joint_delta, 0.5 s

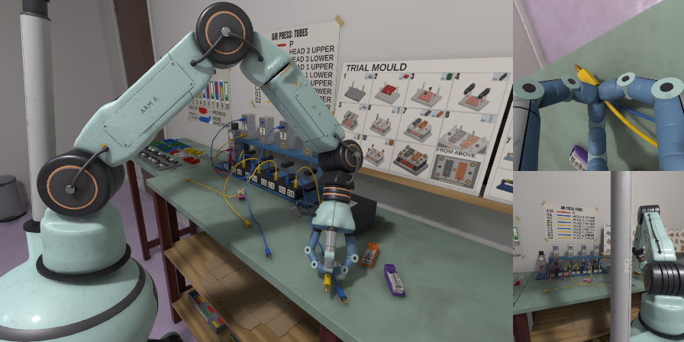R joints 30 34 99 -28 59 -43, 305 -328 37, -47 -29 -84, 71 44 -55, 1, tips 0 -8 130, 9 3 132, -8 3 132. Torso joints 202. Base. Camera -111 -610 438, 60 73 -34, 77 -64 -2

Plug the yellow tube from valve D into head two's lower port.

R443348553477565380499t500506497i487494491m513494490
